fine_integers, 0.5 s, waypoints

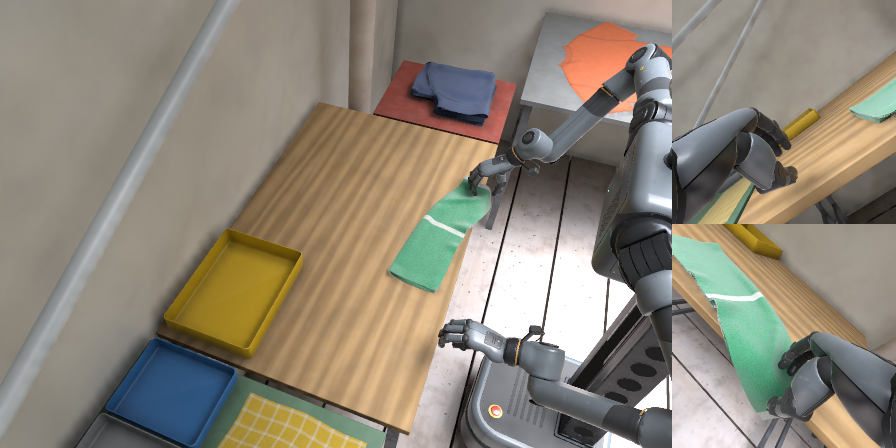R 417 -301 22, 1 7 -100, 95 31 3, 45, tips 17 16 124, 26 77 125, 6 77 125, -15 77 121. L 351 296 82, 65 3 -76, -76 -3 -65, 25, tips 17 -26 123, 25 -68 124, 6 -68 124, -14 -67 121. Base. Camera 326 991 1234, 29 -59 -75, -90 -43 0
41748,-30087,2225,-18244,-25118,-933,4451,1725,1622,12387,2628,7705,12477,560,7741,12473,-1530,7718,12068,35119,29649,8171,-18398,17735,-6418,2529,1684,-2612,12316,2543,-6791,12450,560,-6790,12416,-1441,-6741,12101,0,0,0

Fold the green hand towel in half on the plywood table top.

41232,-30026,2099,-18331,-24971,-919,4324,1683,1585,12345,2630,7668,12475,560,7703,12430,-1539,7715,12068,35140,29643,8159,-18401,17736,-6414,2543,1675,-2625,12315,2558,-6826,12428,560,-6832,12411,-1436,-6703,12071,0,-2,0
